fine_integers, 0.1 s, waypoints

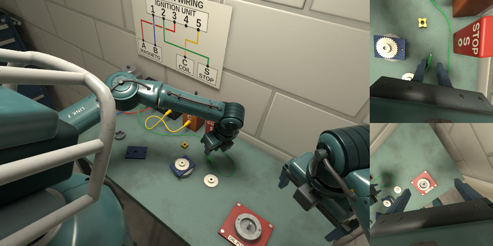R 372 -331 236, 16 -7 -98, -42 -91 0, 110. L 512 -41 58, 9 25 -97, 95 -32 0, 28. Base. Camera 56 -249 665, 58 42 -70, 61 -80 3
37245,-33090,23588,30201,-6697,2753,11000,51230,-4092,5757,-24136,-17352,-3245,2757,0,0,0

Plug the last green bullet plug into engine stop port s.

37218,-33083,23625,30205,-6613,2743,11000,51211,-3984,5227,-24163,-17399,-3282,2757,20,2,-6
